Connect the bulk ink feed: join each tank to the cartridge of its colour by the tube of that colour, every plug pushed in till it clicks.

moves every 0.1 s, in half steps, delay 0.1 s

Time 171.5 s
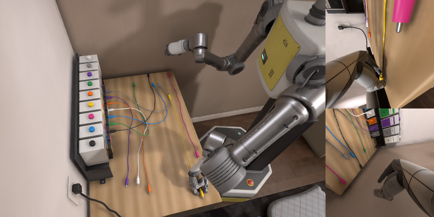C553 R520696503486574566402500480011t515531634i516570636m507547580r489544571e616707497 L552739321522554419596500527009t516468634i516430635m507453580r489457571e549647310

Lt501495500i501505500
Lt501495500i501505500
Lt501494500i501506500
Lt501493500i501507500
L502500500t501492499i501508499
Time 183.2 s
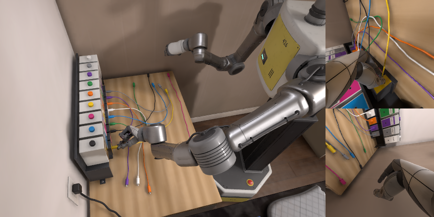C553 R519696502486574566402500480011t515531634i516570636m507547580r489544571e616707497 L458727369423551463522466408000t517461635i518444636m507452568r489454560e539630316

Lt501485495i502513495r499499500
hold
Lt501486495r500499500
Lt501491497i501506498m500500503r500501503
L507500505t500500499i500495500m500501506r501503507
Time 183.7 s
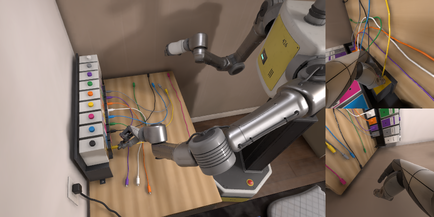C553 R520696502486574566402500480011t515531634i516570636m507547580r489544571e617707497 L458728369422551463522466408000t517461635i518444636m507452568r489453560e539630316

Lt499507500i499487500m500503509r500502507
L507498505t499507499i498486499m500501509r500501506
L515492508t499507500m500501504r500501505
L528484514t499503500i499496500m500499502
L546478521500496500500t500501500m500499501r500500502e491472505
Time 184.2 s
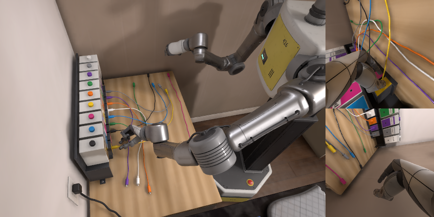C553 R520696503486574566402500480011t515531634i516570636m507547580r489544571e617707497 L461727371423551463522466408011t515469634i516430635m507454579r489457570e539630316

L561472525502490500500t500499500e491472505
L575472525506478503500e493484507
L584476518510466503500e497500506
L583480512512460504500
L580484505512460504500
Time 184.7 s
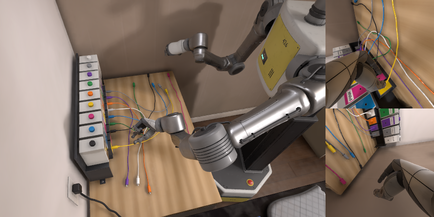C553 R520696503486574566402500480011t515531634i516570636m507547580r489544571e616707497 L478721375429553453538472412012t515469634i516429635m507453580r489457572e538625316

L575488501509460505500
L573490498509460505500e503536510
L569490498509460505500e502536512
L567490497511458506500e504540513
L567492497512458504500
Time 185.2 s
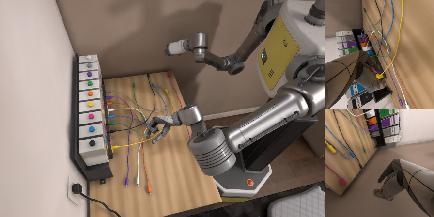C553 R520696503486574566402500480011t515531634i516570636m507547580r489544571e616707497 L497718374447556437567482428012t515469634i516429635m507453580r489457572e539632317

L565494495510460503500
L564494493509460505500
L564494493509458505500e512550512
L566494493509458505500e514550512
L563494495510460503500e517550510
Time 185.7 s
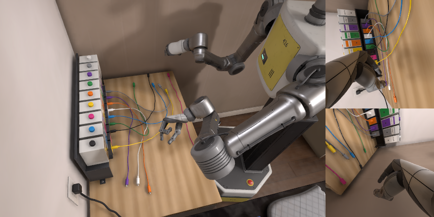C553 R520696503486574566402500480011t515531634i516570636m507547580r489544571e616707497 L512717373467561428587490451012t515469634i516429635m507453580r489457572e542644318

L557498498510466503500e508536515
L551500499510470503500e456458552
L547498495508472503500e428410577
L550496491506468503500e430404591
L564502489508462503500e451434588
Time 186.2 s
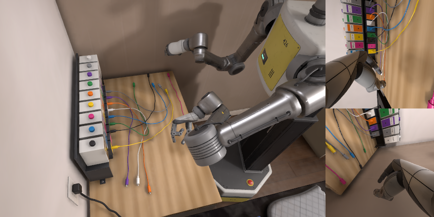C553 R520696503486574566402500480011t515531634i516570636m507547580r489544571e616707497 L528717371487567427598496479012t515469634i516429635m507453580r489457572e537641327

L574504488510458503500e467458574
L579510487512458504500e482482556
L577516487510462501500e490498539
L570520490508466501500e495508534
L547514495506478501500e497506522
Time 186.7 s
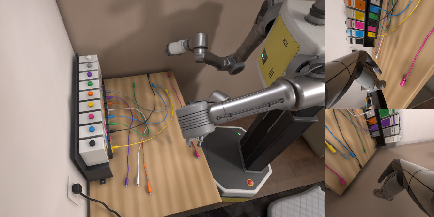C553 R520696503486574566402500480011t515531634i516570636m507547580r489544571e616707497 L547720368508573433599500512012t515469634i516429635m507453580r489457572e530632343

L522506499e499502510
hold
hold
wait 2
L500500498
hold
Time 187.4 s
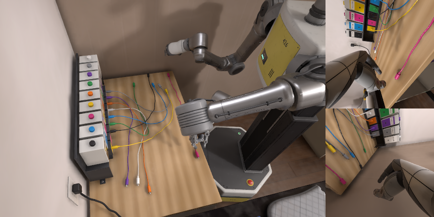C553 R520696503486574566402500480011t515531634i516570636m507547580r489544571e616707497 L552721368513575435598500518012t515469634i516429635m507453580r489457572e530634346

L502500498
hold
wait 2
L500526502486498498500e495508548
L500556502471494494500e494518596
L499570506463494493500e501528623
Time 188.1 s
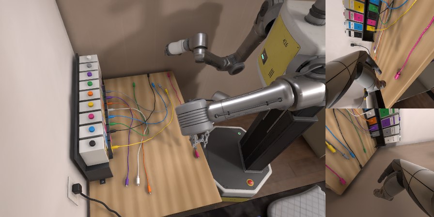C553 R520696502486574566402500480011t515531634i516570636m507547580r489544571e616707497 L552723367513573433598500519012t515469634i516429635m507453580r489457572e529634348

L499566506467494493500e512538603
L499554504478496497500
L502542500
L502524498498500500500
hold
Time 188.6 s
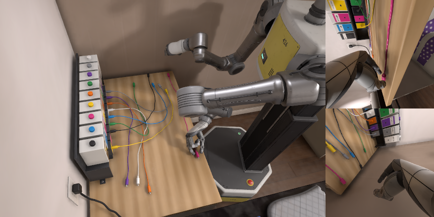C553 R520696503486574566402500480011t515531634i516570636m507547580r489544571e616707497 L551738368520554418597500523012t515469634i516429635m507453580r489457572e532643369

hold
L500500498t500498500i500502500
L500502498t501494500i501505500
hold
L502502498t501493500i501506500
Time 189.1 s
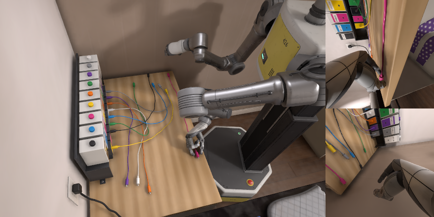C553 R520696503486574566402500480011t515531634i516570636m507547580r489544571e616707497 L551739367520554418597500523011t515469635i516430635m507453580r489457572e532644369

Lt502492499i501507500
Lt502491499i501507500
Lt501491499i501509499
L500500498t501491499i501510499
L496490497t502491499i502510499
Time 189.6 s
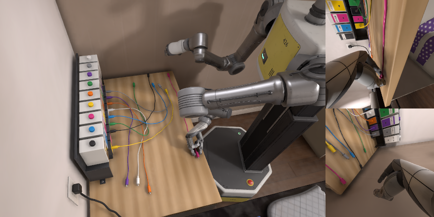C553 R520696503486574566402500480011t515531634i516570636m507547580r489544571e616707497 L551739368520553418597500523004t516464636i517435637m507453580r489457572e532644369

L492476499t501490497i501510497
L486456500500506500500t502480493i503520492m500500497r500500497
L479442505498512498500t502478492e481436518
L466434509497522495500t502481494i502514494m500500496r500500497e480420529
L454436514495532493500t502481493i503517493m500500497r500500497
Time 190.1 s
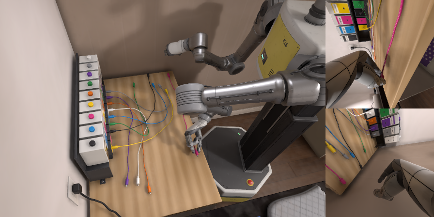C553 R520696503486574566402500480011t515531634i516570636m507547580r489544571e616707497 L548731368517554417598499519001t516463636i517438637m507453578r489456569e529637369

L443450516495536491500t502484495i503517494m500500497r500500497
L439466520495536491500t502481493i504520492m500500497r500500497
L437478519495538493500t502478492i504522491m500500497r500499497
L439486520495538493500t503476490i504525489m500500497r500499497e497456520
L439490518495538491500t503473489i504527488m500500497r500499497e497464506
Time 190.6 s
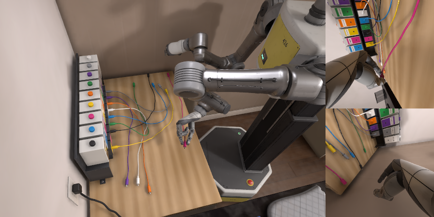C553 R520696503486574566402500480011t515531634i516570636m507547580r489544571e616707497 L533720372494550413599493489000t516462635i518438637m507453573r489456565e527620374

L439492518497538492500t504470487i506530486m500500497e497470493
L441496516497538493500t504469487i506531485m500499497r500499498e496478483
L441498516497538493500t504469487e495486465
L443500516497538492500t504469487r500498499e495498449
L441500514497538492500t504469487e495500435
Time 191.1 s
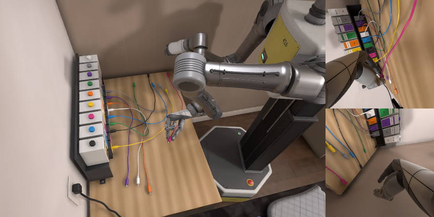C553 R520696503486574566402500480011t515531634i516570636m507547580r489544571e616707497 L516718377469547417589485458000t516462635i517438636m507451568r489454561e526613373

L442500512497538492500t504469487e497500433
L440500512497538493500t504469487e500504429
L440500512497538493500t504469487e502504428
L438502509497538492500t504469487e505504420
L436504507497538492500t504469487e509506424
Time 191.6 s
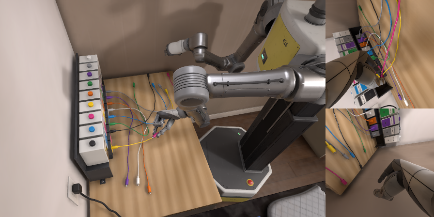C553 R520696503486574566402500480011t515531634i516570636m507547580r489544571e616707497 L499719382447547429570476432001t516462635i517438636m507451568r489453560e525613357

Re496498499 L433504505497538492500t504469487e511508423
L431508502497538492500t504469487e515514421
L427514500497538492500t504469487e517520426
L421516491497538492500t504469487e521524426
L420524482499536492500t504469487e524540429
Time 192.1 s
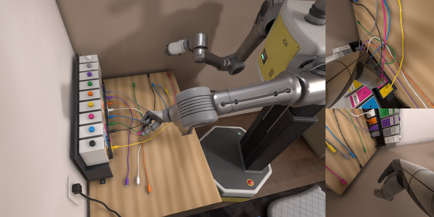C553 R520696503486574566402500480011t515531634i516570636m507547580r489544571e617707497 L481721385430548448542468415001t516461635i517438636m507451568r489453560e528615339

L419524476499528494500t504469487e527552435
L421522475501518496500t504469487e522552459
L430516478t504469487
L446508484t504469487
L471504492t504469487
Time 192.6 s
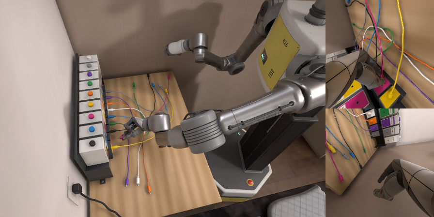C553 R520696502486574566402500480011t515531634i516570636m507547580r489544571e617707497 L460726380423551462522465409001t516461635i517438636m507451568r489453560e533625328

L490500497500500500500t503472489i505528487
Lt502481493i503520492m500500499r500500499
Lt502484495i503516494
Lt502484495i503516494
Lt502484495
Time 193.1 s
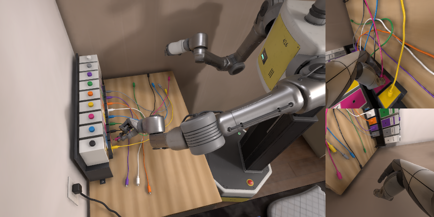C553 R520696503486574566402500480011t515531634i516570636m507547580r489544571e617707497 L456727379423551462522465409001t516462635i517438636m507451568r489453560e533627328

L500496500t502484495r500500501
L496494501502500500500
L493494503
L494496501
L494496501
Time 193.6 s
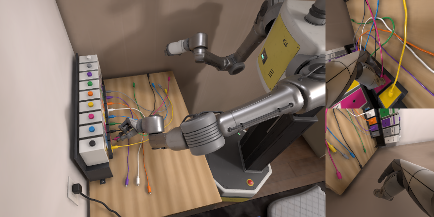C553 R520696503486574566402500480011t515531634i516570636m507547580r489544571e617707497 L455727380423551462522466409001t516462635i518438636m507451567r489453560e533627328

L494496499
L496498499
hold
L500498500
hold
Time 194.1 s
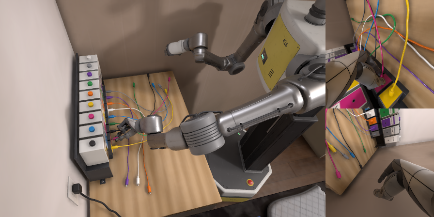C553 R520696503486574566402500480011t515531634i516570636m507547580r489544571e617707497 L454727380423551462522466409001t516462635i518438636m507451567r489453560e533627328

L498498500
hold
L498496498t503482494i503518493
L496496497t503480493i503521492
Lt503477492i503523491
L496496497t504474490i504526489
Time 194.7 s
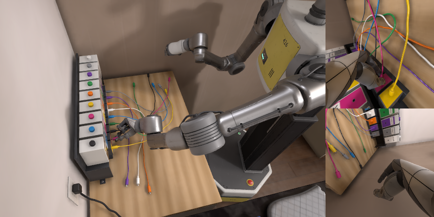C553 R520696503486574566402500480011t515531634i516570636m507547580r489544571e617707497 L454727379423552463522466408001t516462635i517438636m507451567r489453560e533627328

L494496497t504472489i505529487m500500501
L493496495t505469487i506531485
L493496495t504469487
L493496495t505469487
L493496495500500502500t505470487i506531485
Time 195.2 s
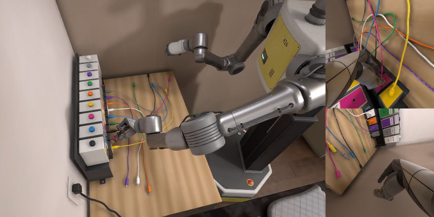C553 R520696503486574566402500480011t515531634i516570636m507547580r489544571e617707497 L453727379423552463521466408000t517461635i517438636m507451568r489453560e533627328

Lt505470487
Lt505470487
L491498495t505464483i507536480
L489496492t506463482i508538479
L485496490t506463482
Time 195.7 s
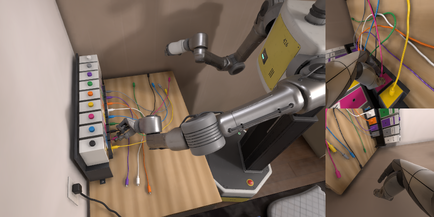C553 R520696503486574566402500480011t515531634i516570636m507547580r489544571e617707497 L453727379423552463521466408000t517461635i518438636m507451568r489453560e533628328

L482494487t506462482
L480494487t506463482
L478492485t505462481
L476494484t505462481
Lt505462481i508538479
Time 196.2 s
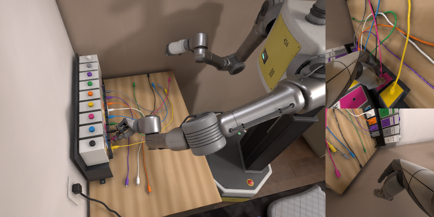C553 R520696503486574566402500480011t515531634i516570636m507547580r489544571e617707497 L452726379423552464521466408000t517460634i517438636m507451568r489453560e533628327

Lt505463482
Lt505463482
Lt505463482
L487498490t502480493i503521492
L502502498t500500499i500501500
